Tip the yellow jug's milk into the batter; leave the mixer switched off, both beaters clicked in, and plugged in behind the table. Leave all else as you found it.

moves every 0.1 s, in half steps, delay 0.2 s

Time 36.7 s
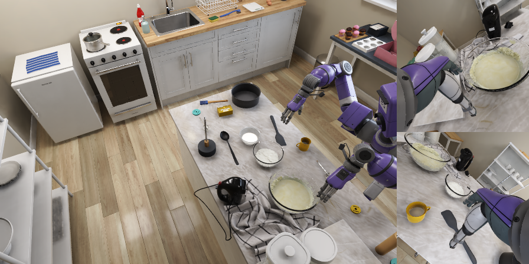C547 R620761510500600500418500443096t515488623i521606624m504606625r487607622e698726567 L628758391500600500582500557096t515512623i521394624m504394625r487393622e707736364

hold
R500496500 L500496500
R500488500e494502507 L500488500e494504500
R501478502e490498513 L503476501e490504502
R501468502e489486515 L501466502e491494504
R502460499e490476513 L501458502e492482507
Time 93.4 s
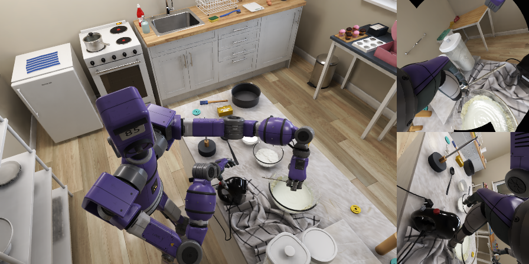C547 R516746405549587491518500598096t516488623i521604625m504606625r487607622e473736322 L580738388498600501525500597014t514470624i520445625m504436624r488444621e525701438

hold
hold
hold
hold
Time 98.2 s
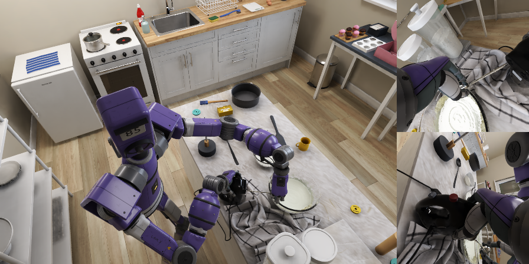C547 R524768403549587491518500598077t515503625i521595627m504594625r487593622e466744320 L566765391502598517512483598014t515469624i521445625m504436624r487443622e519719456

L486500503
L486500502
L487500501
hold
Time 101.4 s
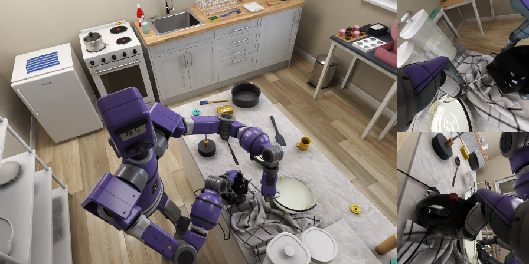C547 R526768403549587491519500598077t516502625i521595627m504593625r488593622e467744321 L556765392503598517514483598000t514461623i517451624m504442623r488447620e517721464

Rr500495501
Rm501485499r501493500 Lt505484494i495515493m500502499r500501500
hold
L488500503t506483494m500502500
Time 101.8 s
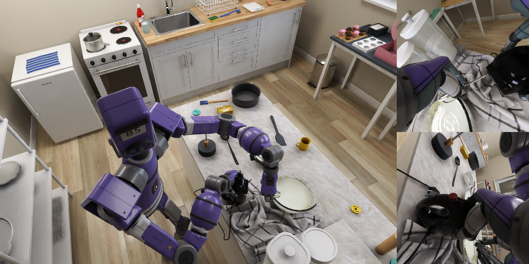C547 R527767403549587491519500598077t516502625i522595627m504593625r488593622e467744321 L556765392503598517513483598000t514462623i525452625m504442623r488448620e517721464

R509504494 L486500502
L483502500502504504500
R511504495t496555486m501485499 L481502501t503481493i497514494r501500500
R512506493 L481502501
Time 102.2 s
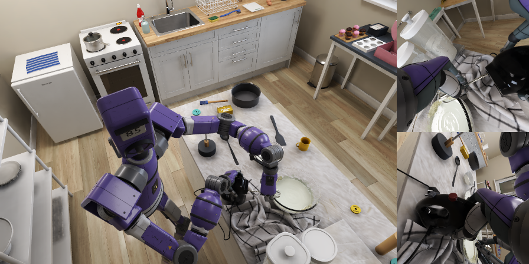C547 R526767403549587491519500598077t517502625i522595627m504593625r488592622e467744321 L556765392503598517514483597000t514461623i523451625m504444623r487447620e516721465

R514506492t503555487i498475501m500485499r500495500 L479500502
hold
hold
Rr499499500
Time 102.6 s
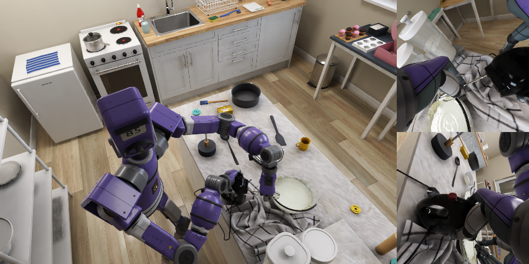C547 R527767404549587491518500598077t519502625i523595627m504593625r488592622e467743321 L555765392503598517514483597000t512460623i517449625m504444623r486444621e516721465

Rr499501500
hold
hold
R511508491i498475501r500498500 L484502502502504504500
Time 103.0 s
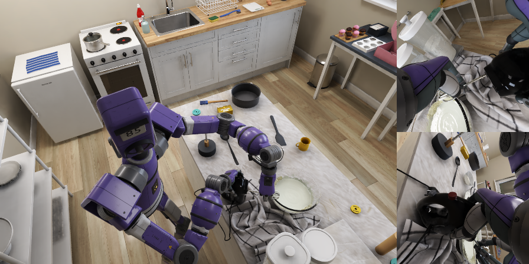C547 R527767404549587491518500598077t521502625i522595627m504592625r487592622e467743321 L554765392503598517514483597000t512460623i517449626m504444623r486444621e516721465

R513508490 L482502503
L482502503500506504500
Rr500502500 L482500503
R515508489 L482500503
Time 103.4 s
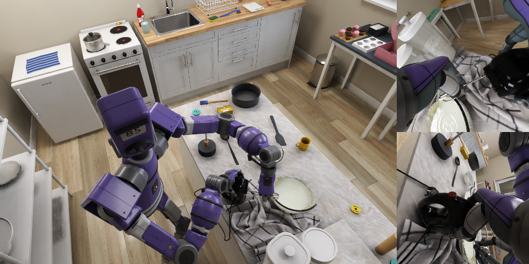C547 R527767404549587491518500598076t522502625i522595627m504592625r487591622e468743321 L554765392504599517515483597000t512459623i517449626m504444623r486444621e516722466

L480502504502504506500
Rr501495500 L483502505
hold
Rr500498500
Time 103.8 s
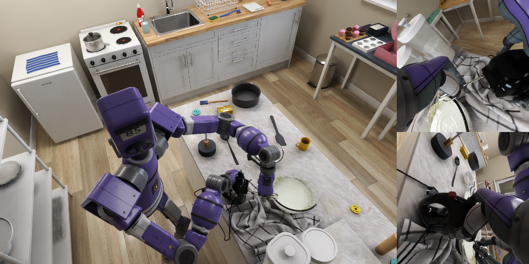C547 R527767404549587491518500598076t522502625i522595627m503592625r487592622e468743321 L553765392504599517516483597000t512459623i517449626m504444623r486444621e516722466

Rr500503500
hold
L483502505
Rr500495500
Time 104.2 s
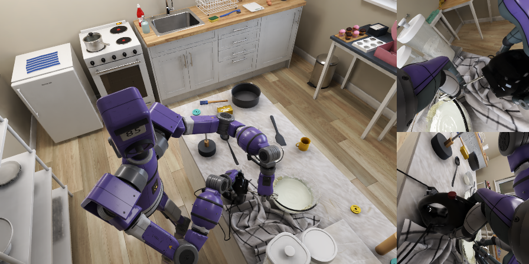C547 R527767404549587491518500598076t522502625i522595627m503592625r488593622e468743321 L553765392504599517516483597000t512459623i517449626m504444623r486444621e516722466

R509508490r500493500 L486502503
R503510490r500498500 L491502504502502504500
R497510493r500503500 L495502504
R493508494 L499500503502500504500
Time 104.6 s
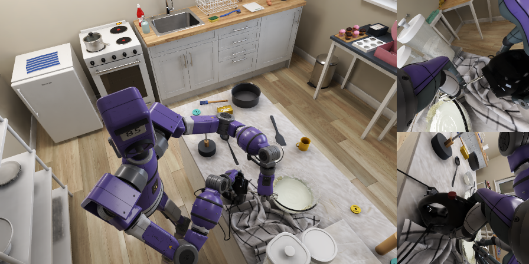C547 R527767404549586491518500598076t522502625i521595627m503592625r487591622e467743321 L553765392503599517516483597000t512459623i517449626m504444623r486444621e516722466

R490508496 L503500501r501501500
R486508497t501554486i500475501r500495500 L506498500
hold
hold
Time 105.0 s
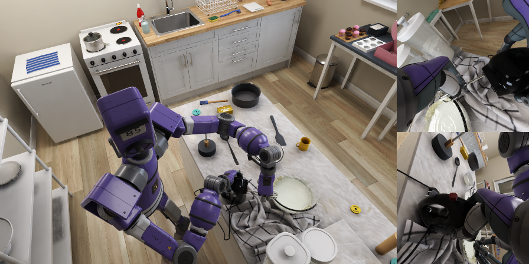C547 R525767403550586491519499598076t518502625i520595627m503593625r487593622e466744320 L553766392502598517516483597000t514460623i517449625m504445623r487446620e516722465

Rt505555486r500501500
Lt502485494r500499501
L500496500t501494498i502506498
Rt506555486r500495500 L496496500t500501500i500499500r500499500
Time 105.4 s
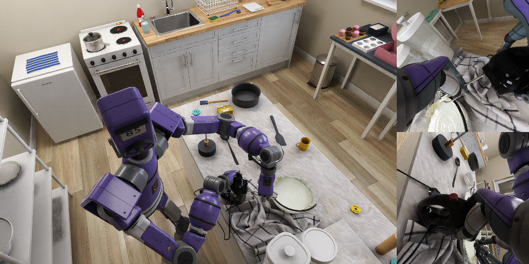C547 R525767403550586491518499598076t517502625i520595627m503593625r487593622e466744320 L553766392502598517517483597000t514460623i517449625m504445623r487446620e516722465

L494496500t500501500i499499500m500499500
Rt507555486m501485498r500497500 L496496500t500501500i499498500m500497500r500497500
Rr500503500 L498496501t500501499i499497500m500496500r500497500
L500494500500500500500t501504500i499494500m500494501r500494500
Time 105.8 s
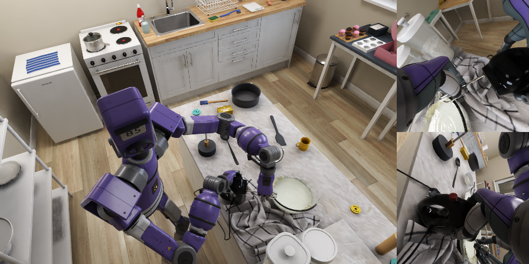C547 R525767403550586491518500598076t519502625i520594627m503593625r487592621e466744320 L552765392502598517516483597001t513462624i517448626m504444623r487445620e516722466

R496506500r500500501 Lt501511500i500482498m500486501r500488501
Rt507555486r501492500 L500494500t501516501i501475496m500480501r500481501
Lt501519501i503475497m500484501r501480501
Rr500496500 L499496498t501519501i501481500m500483501r501479500
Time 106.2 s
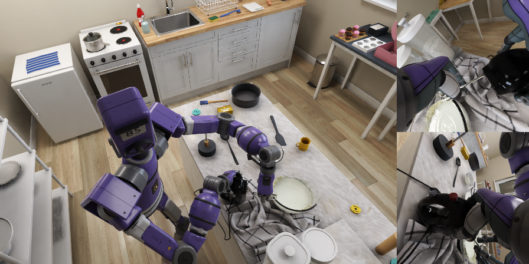C547 R525767403549586491518500598076t520502625i520594627m503592625r487592622e466744320 L552764392502598517516483597025t514472624i517434625m504429624r487434621e516721466

Rr499504500 Lt500512500i503491502m500491501r500489500
L500496500i502498501m500495500r500496500
Rm501487499r500502500 L500494500m500501500
Rr501493500 L500492500t500501500i501501500m500502500
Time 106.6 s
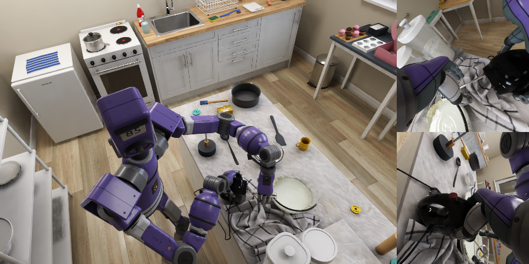C547 R525767403549586491518500598076t521502625i520594627m503592625r487593622e466744320 L552764392502598517516483597058t515489624i520416625m504415625r488415621e516721466

L499492498
Rr500497500 L499492498
Rr500504500
hold
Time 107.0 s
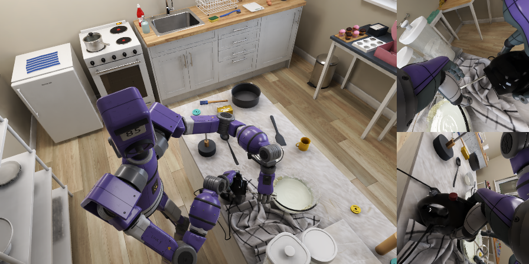C547 R525767403549586491518500598076t521502625i520594627m503592625r488591622e466744320 L552762392502598517516483597058t515490624i521417625m504416625r488416621e516721465

Rt506555486r500501500
Ri500476501r500493500
hold
Rm500487499r500499500 Le498512494
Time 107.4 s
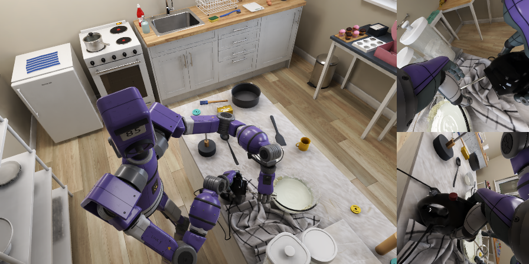C547 R525767403549586491518500598076t521502625i520594627m503592625r488592622e466744320 L552762392502598517516483597058t515490624i521417625m504416625r488416621e516721465

Ri500476501r500504500 Le492532486
Le489544479
Rt506555486i500476501r500499500 Le488548475
Ri500476501r500493500 Le487550469
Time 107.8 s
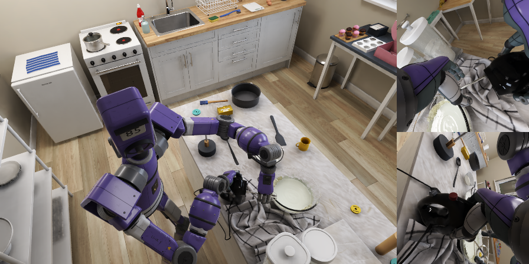C547 R525767403549586491518500598076t521502625i520594627m502592625r487594622e466744320 L552762392502599517516483597058t515490624i521417625m504416625r488416621e515726463

Le486548465
Ri500476501r500502500 Le484544461
Rr500504500 Le485542459
Le484540455
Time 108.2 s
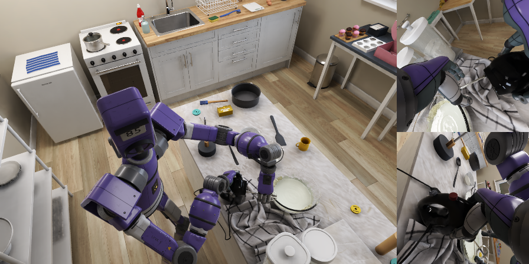C547 R525767403549586490518501598076t521502625i520594627m502592625r487591622e466744320 L552762392502599517516483597058t515490624i521417625m504416625r488416621e512736456

Rr500495500 L502492499t500498500i500502500m500502500r500502500e489528457
L513450495t500494500i500503500e518478480
Rr501493500 L523408497499496498500t500498500i500502500e544428512
Rr500504500 L523388525498486496500t500493500i500504500m500502500e543406552
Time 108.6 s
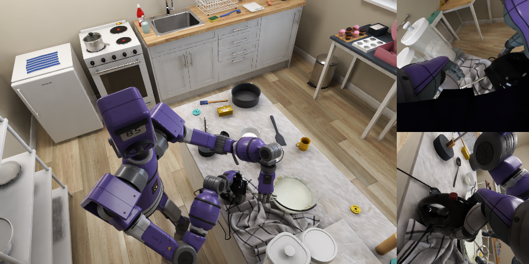C547 R525767403549586490518501598076t521502625i520594627m502592625r487591622e466744320 L553758391502599517516483597055t515488624i521418625m504418625r488417621e511740449

L514388555497480497500t500501500i500499500m500501500e525410578
L504392574494478496500i500499500e508418589
Rr500493500 L499398578492476497500e496434581
L497408588491470495500t500502500
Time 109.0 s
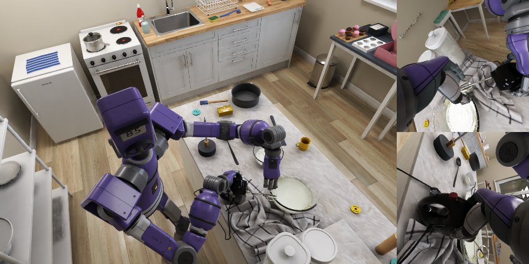C547 R525767403549586490518501598076t521502625i520594627m502592625r487594622e466744320 L557735400503599515504485599051t515486624i521419625m504419625r488418621e517721462

L492424596491466495500
Rr500504500 L487436607489462494500
L482444615489458494500
L480452620489456494500
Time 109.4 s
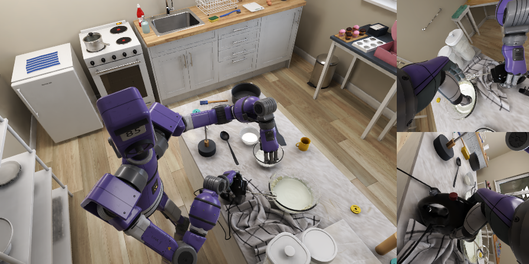C547 R525767403549586490518501598076t521502625i520594627m502592625r487592622e466744320 L555716423505600508475494597053t515487624i521419625m504419625r488418621e511714480

Rr501493500 L478462615491458493500
Rr501493500 L479472597493466494500e416472584
L480484577494474496500e429482559
Ri501476501r499504500 L483490565494476496500e444502538
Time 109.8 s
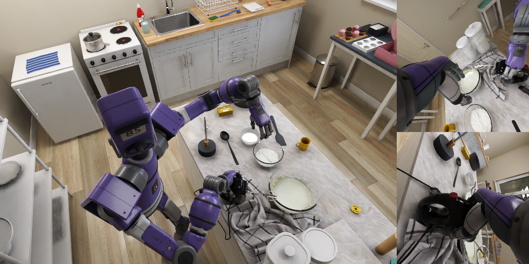C547 R525767403549586490518501598076t521502625i520594627m502592625r488590622e466744320 L551709444508600503451501587053t515487624i521419625m504419625r488418621e494708501

L482492568494476496500e467536514
L475498582494472496500
Rt505555486m501487499r501493500 L469504593493470494500
Rr501493500 L463508606491464495500e459568500
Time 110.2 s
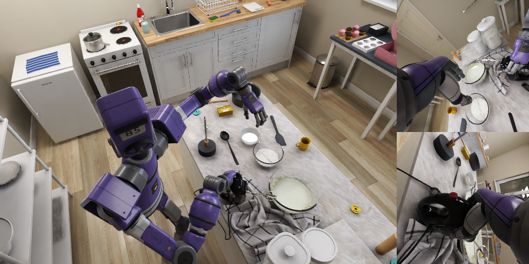C547 R525767403549586490518501598076t521502625i520594627m502592625r487594622e466744320 L547707458511599500436507577053t515487624i521419625m504419625r488418621e486715505

L457514617491460495500e436552513
Rr500504500 L450520622491458495500e421544517
L448526621491458493500e411542515
L448534610491460493500e401540510
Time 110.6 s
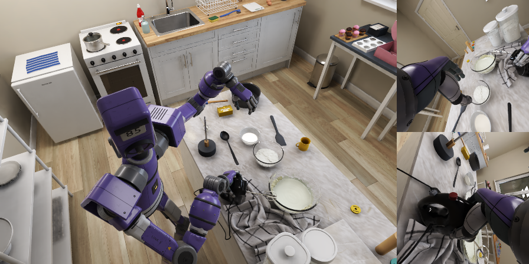C547 R525767403549586490518501598076t521502625i520594627m502592625r488591622e466744320 L538710482517599496418516555053t515488624i521419625m504419625r488418621e474728506

Rr500494500 L445548604491460495500e392538505
L439558598491460495500e398548488
L436568593493462494500e415562468
Rr500504499 L437572588493462494500e430566455
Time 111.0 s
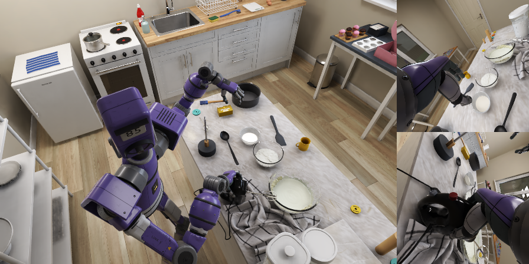C547 R525767403549586490518501598076t521502625i520594627m502592625r487590622e466744320 L527719504523597495407523528053t515488624i521419625m504419625r488418621e452737506

L436578587491462495500
L437580578491464493500
Rr500498500 L437586567491464493500
Ri500477501r500495501 L438594554491466495500
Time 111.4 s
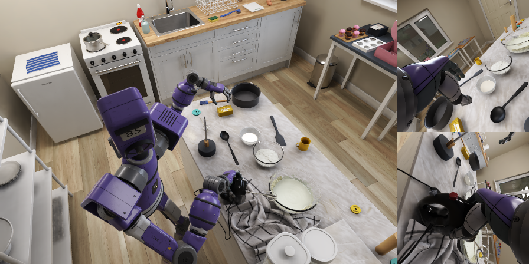C547 R525767403549586490518501598076t521502625i520594627m502592625r487594621e466744320 L513734522529595496404529500053t515488624i521419625m504419625r488418621e439750496

L438600538494472496500
Rr500502500 L440606522495476498500
L442610511495478498500e477548408
L441616504494478496500e492546402
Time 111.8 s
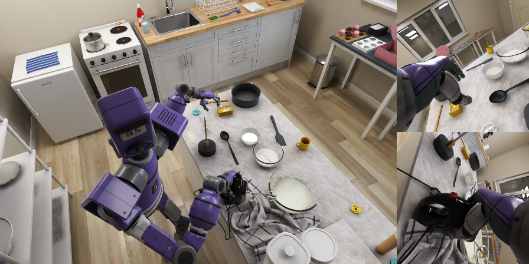C547 R525767403549586490518501598076t521502625i520594627m502592625r487591622e466744320 L500755531534594497408532478053t515488624i521419625m504419625r488418621e429761480

Rt504555486r500498500 L443616504496478495500e493538408
Rr500496500 L460582501497484499500e492520438
L481534501
Rt505555486r500503500 L498506501500498500500
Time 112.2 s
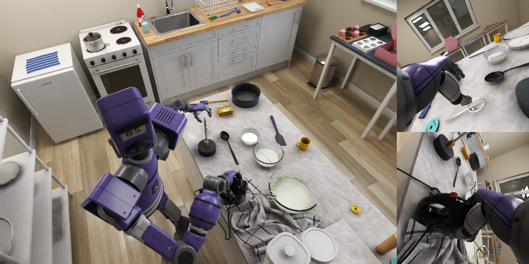C547 R525767403549586490518501598076t521502625i520594627m502592625r487591622e466744320 L489778531537593499413534463053t515488624i521419625m504419625r488418621e427769462

hold
hold
Rr500495500 L501518497
Rr500492500 L503546497498502501500
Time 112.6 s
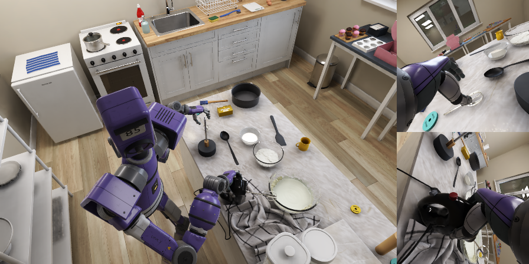C547 R525767403549586490518501598076t521502625i520594627m502592625r487594622e466744320 L489778531537593500414534463053t515488624i521419625m504419625r488418621e428769461

Rr500496500 L505564496
Rr500504500 L507564497500502500500
L507554497
L506542500
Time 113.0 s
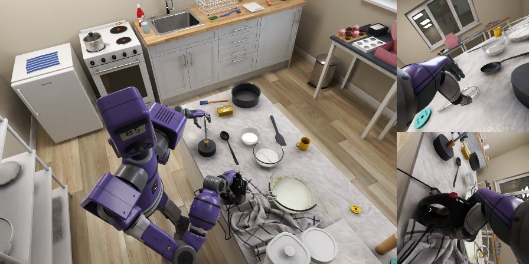C547 R525767403549586490518501598076t521502625i520594627m502592625r487591622e466744320 L490790531537593498413533464053t515488624i521419625m504419625r488418621e428770458

Rr501494500 L504526500
L502510499
Rr500496500
Ri501476501r499504500
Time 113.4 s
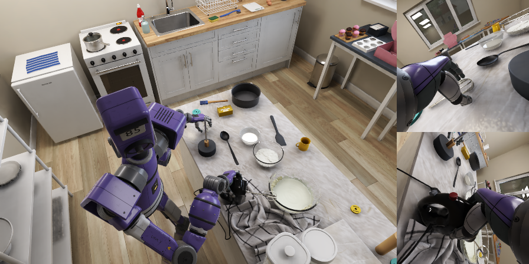C547 R525767403549586490518501598076t521502625i520594627m502592625r488591622e466744320 L491796530537593499413534464053t515488624i521419625m504419625r488418621e429770456

Lt500499500i500501500m500501500r500501500
Lt500495500i500505500m500505500r500505500
Ri501477501r501494500
Lt500495500i500505500m500505500r500505500
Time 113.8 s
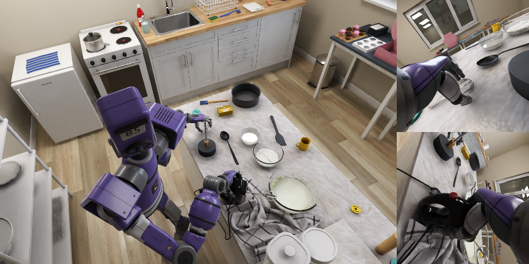C547 R525767403549586490518501598076t521502625i520594627m502592625r487594622e466744320 L491796530537593499413534464051t515486624i521420625m504421625r488419621e429770456

Rr501496500 Lt500496500i500505500m500505500r500505500
Rm501487499r499504500 Lt500496500i500505500m500505500r500505500
Lt500496500i500505500m500505500r500505500
Lt500496500i500505500m500505500r500505500
